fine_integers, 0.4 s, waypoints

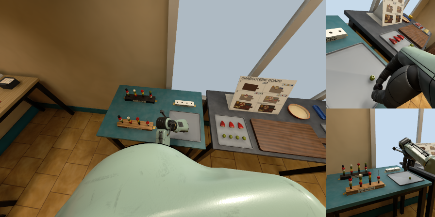R 400 -255 135, 13 -2 -99, -12 -99 1, 5, tips 20 38 149, 22 71 150, 8 54 77, -14 50 69. Base. Camera 97 -24 927, 53 -19 -83, -34 -94 0
40035,-25541,13508,31137,-1926,2116,515,1989,3814,14850,2173,7126,15047,847,5350,7724,-1368,5044,6933,0,0,0

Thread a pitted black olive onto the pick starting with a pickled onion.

45556,-18119,16678,31359,2160,2182,0,2082,5031,14531,2351,5896,14667,844,5424,7590,-1368,5144,6733,-4,3,-1
